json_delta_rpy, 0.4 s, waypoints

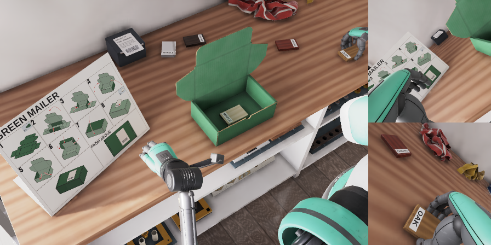R 454 -701 866, 0 0 -100, 97 -25 0, 51, tips 15 12 125, 21 78 125, 4 78 125, -12 77 122, -28 76 109. L 483 248 1007, 23 -5 -97, -94 25 -24, 79, tips 15 0 124, 21 -94 125, 4 -94 125, -12 -95 122, -28 -96 107. Base. Camera 18 594 1924, 46 -42 -78, -68 -73 -1

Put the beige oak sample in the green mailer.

{"right": {"position": {"x": -0.1, "y": -0.1, "z": 72.9}, "rotation": {"roll": 0.0, "pitch": 0.0, "yaw": -0.1}, "grip": 0.37, "thumb": {"thumb_x": 0.6, "thumb_y": 21.4, "thumb_z": -3.3}, "index": {"index_x": -0.1, "index_y": -11.3, "index_z": -1.3}, "middle": {"middle_x": 0.1, "middle_y": -7.2, "middle_z": -1.2}, "ring": {"ring_x": 0.4, "ring_y": -3.5, "ring_z": -0.5}, "little": {"little_x": 0.0, "little_y": -1.8, "little_z": 0.0}}, "left": {"position": {"x": 0.4, "y": -0.1, "z": 0.2}, "grip": 0.83, "thumb": {"thumb_x": 0.1, "thumb_y": 0.3, "thumb_z": 0.0}, "index": {"index_x": 0.0, "index_y": -0.2, "index_z": 0.0}, "middle": {"middle_x": 0.0, "middle_y": -0.2, "middle_z": 0.0}, "ring": {"ring_x": 0.0, "ring_y": -0.2, "ring_z": 0.0}, "little": {"little_x": 0.0, "little_y": -0.2, "little_z": -0.1}}, "base": {"forward": 0.1, "left": 0.0, "turn_left": 0.0}}
